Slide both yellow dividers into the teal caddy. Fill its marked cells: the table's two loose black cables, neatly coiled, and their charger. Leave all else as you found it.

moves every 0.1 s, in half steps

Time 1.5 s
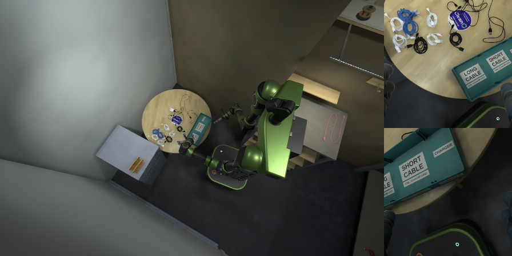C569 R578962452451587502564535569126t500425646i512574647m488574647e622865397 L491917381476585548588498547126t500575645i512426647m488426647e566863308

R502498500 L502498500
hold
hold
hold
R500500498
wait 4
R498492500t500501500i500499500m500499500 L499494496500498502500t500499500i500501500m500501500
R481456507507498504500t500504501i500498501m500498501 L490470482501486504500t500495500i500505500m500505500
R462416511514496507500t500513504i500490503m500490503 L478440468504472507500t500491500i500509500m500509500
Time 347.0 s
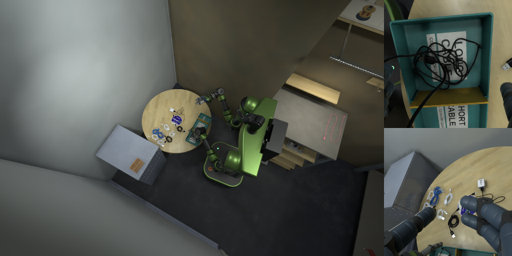C569 R518906473414550498524544586030t500476645i512523646m488523646e606925421 L514972412500600500421500562126t500575646i512426647m488426646e563924323

R484562500548492511500
R485560495548490511500
R487562489545488510500
R489560486544486510500
R491560480544484510500
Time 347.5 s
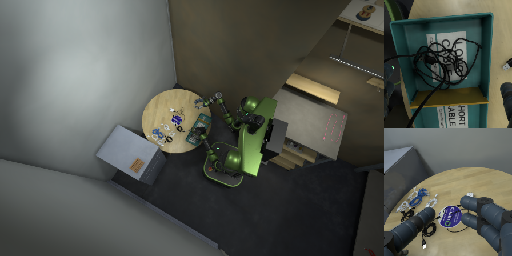C569 R515918472410543507516518597030t500476645i512523646m488523646e609925415 L514972412500600500421500562126t500575646i512426647m488426646e563924323

R494558475544482510500
R497558468544480510500
R498556464542478511500
R501556459540474511500
R503556454539472509500
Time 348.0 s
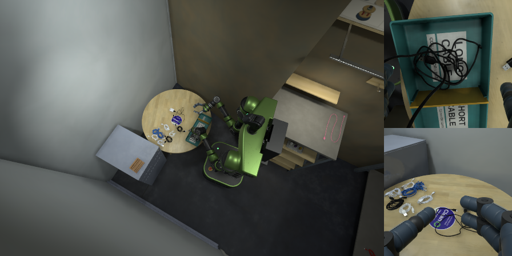C569 R514931465406533504499485599030t500476645i512523646m488523646e613925410 L514972412500600500421500562126t500575646i512426647m488426646e563924323

R506556449537472510500
R509556444535470510500
R513554441534468513500
R516554437534466513500
R519554434532466513500
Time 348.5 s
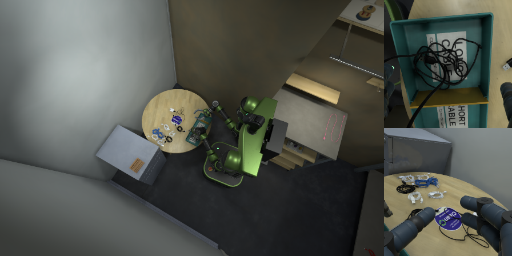C569 R516942454404526492482462591030t500476645i512523646m488523646e616925405 L514972412500600500421500562126t500575646i512426647m488426646e563924323

R523554431531464511500
R527552430529464512500
R530552427527462512500
R535550424524462515500
R539550423522460515500
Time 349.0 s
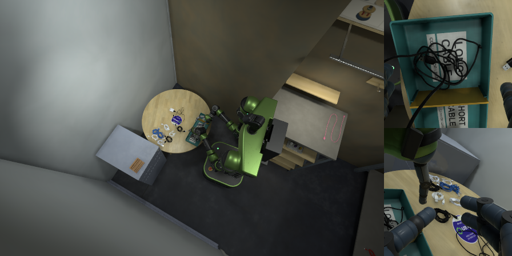C569 R522954438407520469464440571030t500476645i512523646m488523646e620924400 L514972412500600500421500562126t500575646i512426647m488426646e563924323

R543548422522458515500
R543548422520458514500
R522544429513460513500
R496544439508462515500
R473542447503462514500
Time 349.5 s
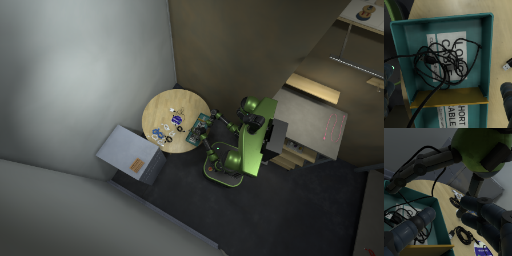C569 R527963423416515447454429553030t500476645i512523646m488523646e623924399 L514972412500600500421500562126t500575646i512426647m488426646e563924323

R468542452501464514500
R477528464500474510500
R489514480
hold
hold
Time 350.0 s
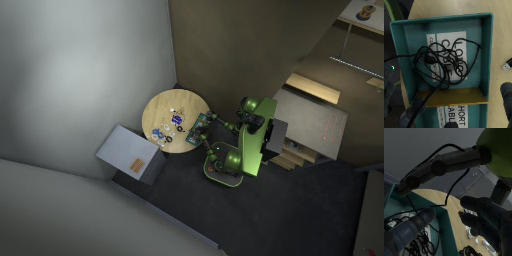C569 R523968416426510434450426545030t500476645i512523646m488523646e618925406 L514972412500600500421500562126t500575646i512426647m488426646e563924323

hold
hold
hold
R500498500
R500500502
hold
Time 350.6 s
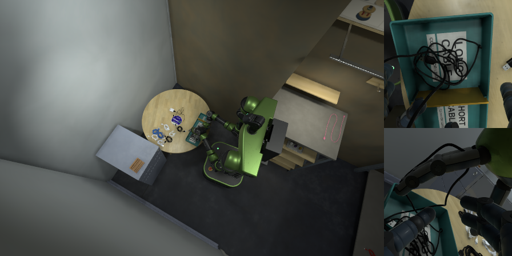C569 R523968417425510434450426545030t500476645i512523646m488523646e618925406 L514972412500600500421500562126t500575646i512426647m488426646e563924323

hold
hold
R491498490500498500500t500502500i500498500m500498500
R483498479500496500500
R475500473498494500500t500502500i500497500
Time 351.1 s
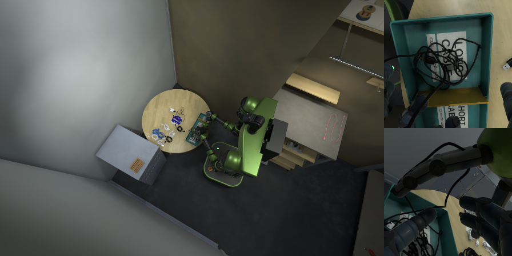C569 R521968415426510433449426544027t500478645i512522646m488522646e617925407 L514972412500600500421500562126t500575646i512426647m488426646e563924323

R475500471499494502500t500502500i500499500
R475500471499494502500t500505498i500496499m500496499
R477500471t500504500i500496500m500496500
R485498479500496500500
Rt500501500i500499500m500499500
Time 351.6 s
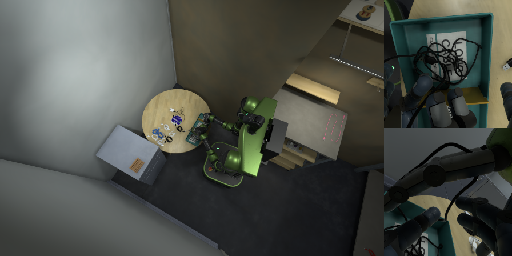C569 R517969410429509431449426543019t500482645i512518646m488518646e615925409 L514972412500600500421500562126t500575646i512426647m488426646e563924323

R499498496t500500501i500499501m500499501
Rt500502500i500498500m500499500
Rt500501501m500498501
Rt500504500i500495500m500495500
Rt500504500
Rt500505500i500496500m500495500
Rt500504500i500495500m500495500
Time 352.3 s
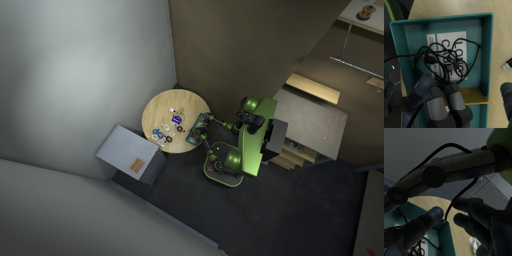C569 R517969410429509430448426543010t500486645i512513647m488514647e615925409 L514972412500600500421500562126t500575646i512426647m488426646e563924323

Rt500504500i500495500m500495500
Rt500505500i500495500m500495500
Rt500505500i500495500m500495500
Rt500505500i500495500m500495500
Rt500505500i500495500m500494500
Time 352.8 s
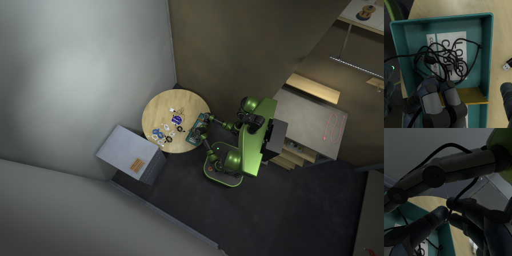C569 R517969410429509430448426543000t500493646i512506647m488507647e615925409 L514972412500600500421500562126t500575646i512426647m488426646e563924323

Rt500505500i500494500m500494500
Rt500503499i500497499m500496499
Rt500509496i500493497m500492496
Rt500513493i500490495m500488494
Rt500514493i500490495m500488494
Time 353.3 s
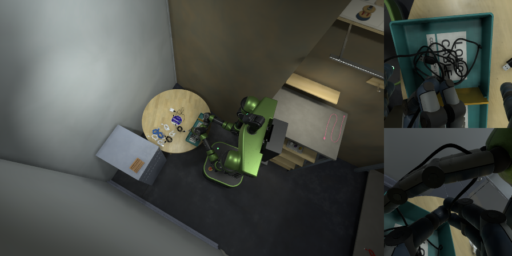C569 R517969410429509430448426543000t500495646i512503647m488505648e615925409 L514972412500600500421500562126t500575646i512426647m488426646e563924323

Rm500488495
hold
hold
hold
L499494494
L495490487
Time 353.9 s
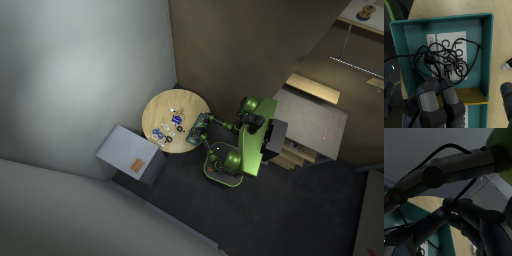C569 R517969410429509430448426543000t500495645i512502646m488505647e615925409 L514972412500600500422500562126t500575646i512426647m488426646e564924323

L492486481
L492486481
L492484481
L492484481
L492482481m500499500
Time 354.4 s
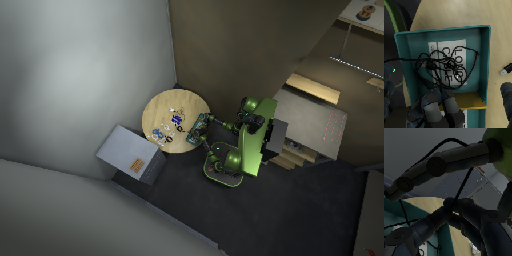C569 R517968409429509430448426543000t500496645i512504647m488505647e615925409 L512971408500600500421500562126t500575646i512426647m488427647e564925320

R500504500 L492480481
hold
Rt500511495 Lm500498499
Lm500497499
hold
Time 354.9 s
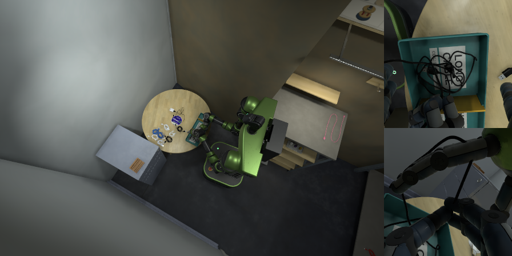C569 R517968409429509430448426543000t500497645i512504647m488505647e615925409 L510969406499600499421500562126t500575646i512426647m488428648e564925319

hold
Lm500497498
L501494498m500497498
L502500500
L502508500m500496498
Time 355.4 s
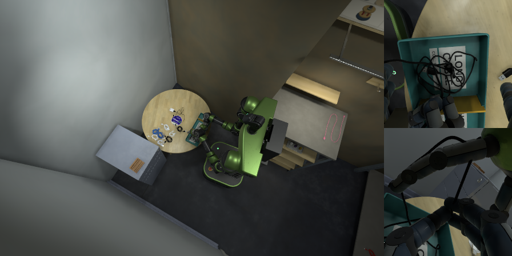C569 R517968409429509430448426543000t500497645i512504647m488505648e615925409 L510970406499600499421500562126t500575646i512426647m488426647e564925319

L502514501
L502514500
L502510500
Lm500501500
Lm500502501
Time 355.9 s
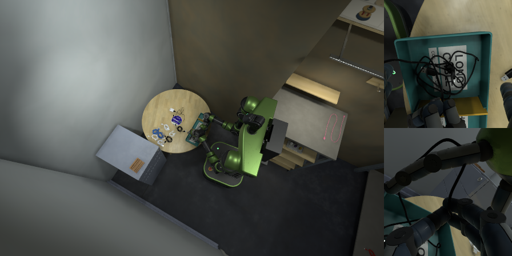C569 R517969410429509430448426543000t500497645i512502646m488505648e615925409 L511972406500600500421500562126t500575646i512426647m488424646e564925319

Lm500502501
hold
L500500498
R502496501 L489502496
R505492505 L478504493
R508490506 L469506491
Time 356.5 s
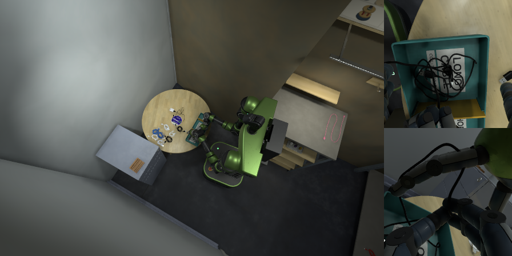C569 R517968410429509430448426543000t500496645i512502646m488505648e615925409 L508973405500600500421500562126t500575646i512426647m488426646e564925319

R510488506 L469510491
R510488506 L470514495
R510488506 L472518496
R510488506 L473520500
R508490506 L476522502
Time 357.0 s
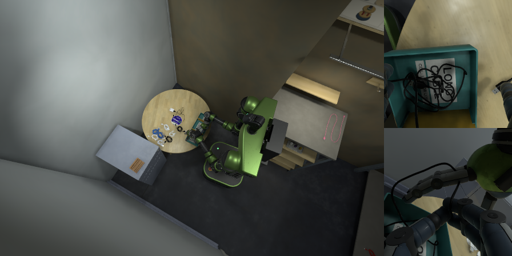C569 R519966412429509430448426543000t500497645i512502647m488505648e616925408 L502976405500600500421500562126t500575646i512426647m488426646e562924321

R507492504 L484516502
hold
L498502499
hold
hold
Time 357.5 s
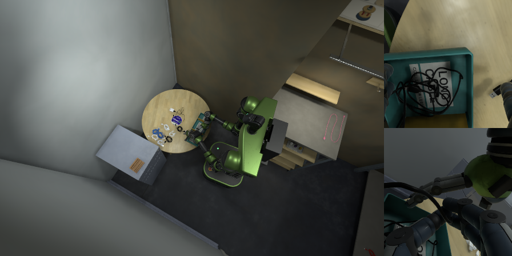C569 R519965412429509430448426543000t500497645i512502646m488505648e616925408 L500978405500600500421500562126t500575646i512426647m488426646e561924322

hold
hold
hold
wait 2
L498472490
L493446479
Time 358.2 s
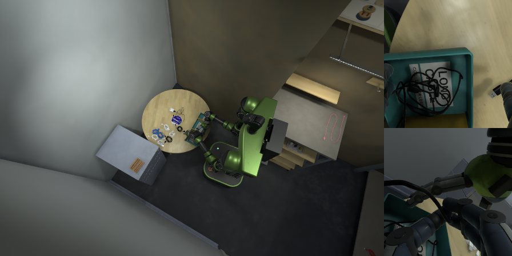C569 R519965412429509430448426543000t500497645i512502646m488505648e616925408 L500977405500600500421500562126t500575646i512426647m488426646e561924322

L492424467
L496422456
L502426446
L506430437
L511432432
